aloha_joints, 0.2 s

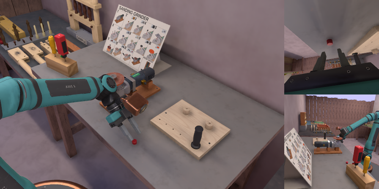R joints -42 -16 133 -47 73 113, 448 139 51, 44 -55 -71, 78 62 0, 38. Base. Camera 341 -538 810, 16 76 -63, 98 -20 0
[-0.736, -0.271, 2.328, -0.825, 1.277, 1.967, 0.34, 0.000, 0.000, 0.000]

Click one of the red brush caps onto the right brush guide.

[-0.735, -0.254, 2.353, -0.835, 1.249, 1.999, 0.34, 0.000, 0.000, 0.000]
